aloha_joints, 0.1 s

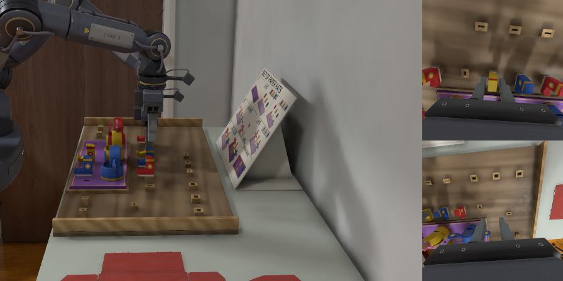R joints 12 37 24 75 -35 76 19, 551 -236 184, 0 0 -100, 0 -100 0, 29. L joints -23 55 -7 76 -16 57 28, 548 44 69, 0 0 -100, 0 -100 0, 29. Torso joints 513. Base. Camera 515 -1694 631, 12 95 -30, 99 -11 4
[-0.398, 0.955, -0.122, 1.327, -0.279, 0.993, 0.491, 0.27, 0.206, 0.650, 0.423, 1.310, -0.619, 1.330, 0.328, 0.26, 0.513, 0.000, 0.000, 0.000]

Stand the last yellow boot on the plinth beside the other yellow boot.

[-0.399, 0.955, -0.123, 1.329, -0.279, 0.991, 0.492, 0.13, 0.206, 0.651, 0.423, 1.309, -0.619, 1.330, 0.328, 0.26, 0.513, 0.000, 0.000, 0.000]
